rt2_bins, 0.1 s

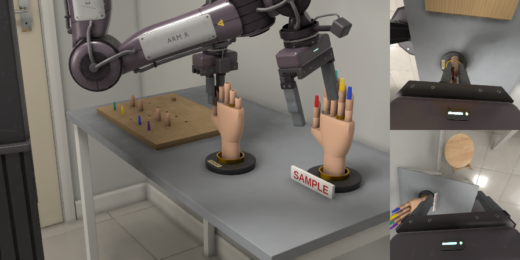R 449 -367 1024, 23 -8 -97, -85 -51 -16, 110. L 420 98 913, 0 0 -100, 97 24 0, 16. Base. Camera -64 -1261 1346, 28 90 -34, 95 -31 -2

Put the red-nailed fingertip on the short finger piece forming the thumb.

0 128 128 128 128 128 128 0 128 128 128 128 128 128 188 128 128 128
